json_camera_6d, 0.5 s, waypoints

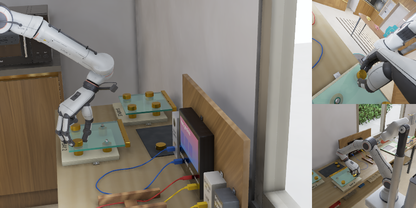R -296 134 1880, 2 94 34, -83 21 -52, 35, tips 22 39 176, 33 95 176, 9 95 178, -14 61 79, -31 59 72. Base. Camera 829, -3 -94 -34
{"arm": {"position": [-0.296, 0.134, 1.880], "rotation": [0.557, 0.268, -0.786, -0.830, 0.207, -0.517], "gripper": 0.035, "thumb": [0.022, 0.039, 0.176], "index": [0.033, 0.095, 0.176], "middle": [0.009, 0.095, 0.178], "ring": [-0.014, 0.061, 0.079], "little": [-0.031, 0.059, 0.072]}, "base": [0.000, 0.000, 0.000]}

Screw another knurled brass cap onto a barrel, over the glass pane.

{"arm": {"position": [-0.276, 0.085, 1.868], "rotation": [0.717, 0.220, -0.662, -0.697, 0.260, -0.668], "gripper": 0.056, "thumb": [0.022, 0.029, 0.176], "index": [0.033, 0.107, 0.178], "middle": [0.009, 0.106, 0.178], "ring": [-0.014, 0.058, 0.089], "little": [-0.030, 0.056, 0.079]}, "base": [0.000, 0.000, 0.000]}
